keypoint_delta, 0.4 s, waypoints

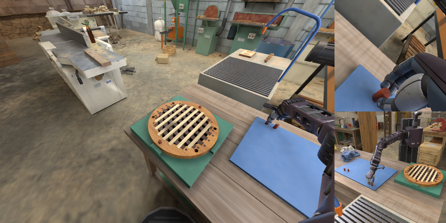R 566 494 430, 0 100 0, 70 0 72, 11, tips 13 26 105, 20 50 106, 6 48 106, -9 34 55, -18 33 50. Base. Camera 537, 0 70 71, 100 0 0

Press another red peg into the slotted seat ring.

R500495500508500508493500492t501511497i499496499m499497498r500500497l500500498 B500500500
